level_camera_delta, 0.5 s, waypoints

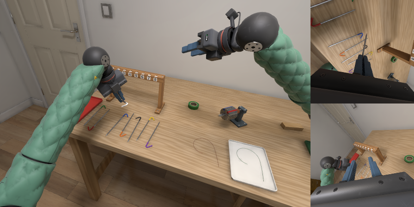R 128 167 563, -59 45 67, 81 36 47, 36. L -132 396 596, 28 92 27, 74 -39 55, 3. Camera 552, 3 57 82, 100 -5 0

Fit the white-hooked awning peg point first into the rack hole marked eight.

R440496467476508495500 L534448485473447471497
